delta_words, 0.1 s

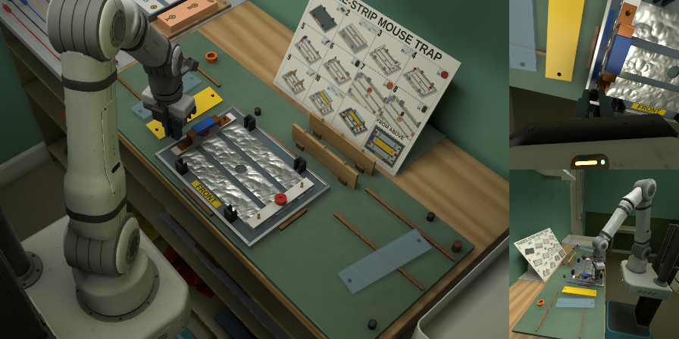R -196 1099 1000, -1 100 0, 87 1 -49, 15. Base. Camera 1181, -1 78 63, 100 1 0

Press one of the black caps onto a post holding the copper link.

R right 16 down 4 near 9 tipaway 0 close 9 B500500500
